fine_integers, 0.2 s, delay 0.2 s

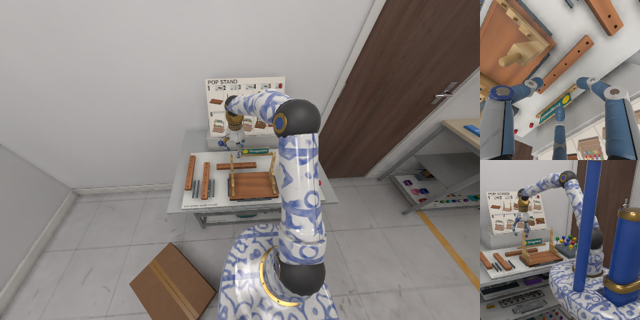R 573 127 155, 2 -1 -100, 97 24 2, 60, tips 0 -38 147, 33 19 146, -33 19 147. Base. Camera 17 146 738, 64 -4 -77, -7 -100 0
57256,12733,15460,19179,24581,134,6047,0,-3846,14680,3302,1909,14643,-3304,1898,14656,0,0,0

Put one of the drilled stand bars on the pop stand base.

58425,12556,7282,22015,22403,-61,6059,0,-3802,14656,3312,1910,14637,-3283,1921,14605,11,-3,0
